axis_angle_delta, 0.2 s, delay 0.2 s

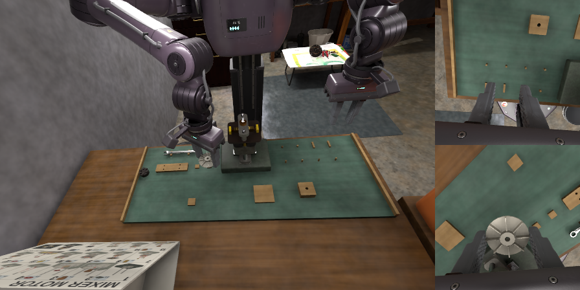R 511 -131 163, 0 0 -100, -56 -83 0, 53. L 451 226 230, 0 0 -100, 3 -100 0, 30. Base. Camera 879 -22 623, -66 -13 -74, -6 99 -13

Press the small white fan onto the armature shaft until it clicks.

right position: -4.7 4.4 7.7; rotation: 0.00 0.03 1.00 6.7; gripper: 4.6
left position: 0.0 0.0 0.0
base: 0.0 0.0 0.0
